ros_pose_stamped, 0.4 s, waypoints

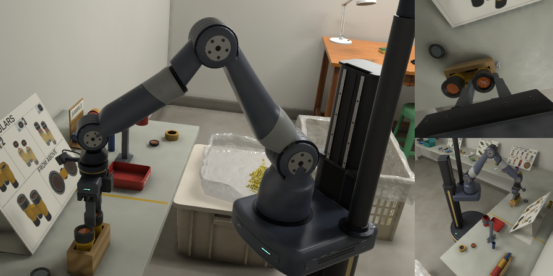R 532 -154 882, 0 0 -100, -56 -83 0, 43. Base. Camera 878 844 1579, -50 -76 -41, -85 52 8
pose: {position: {x: 0.5322, y: -0.1538, z: 0.8821}, orientation: {x: -0.955, y: 0.295, z: -0.001, w: 0.001}}
gripper: {position: 0.0434}
base: {forward: 0.0000, left: 0.0000, turn_left: 0.000}

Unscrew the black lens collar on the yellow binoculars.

pose: {position: {x: 0.5323, y: -0.1537, z: 0.8824}, orientation: {x: -0.959, y: 0.284, z: 0.000, w: 0.001}}
gripper: {position: 0.0584}
base: {forward: 0.0000, left: 0.0001, turn_left: 0.000}
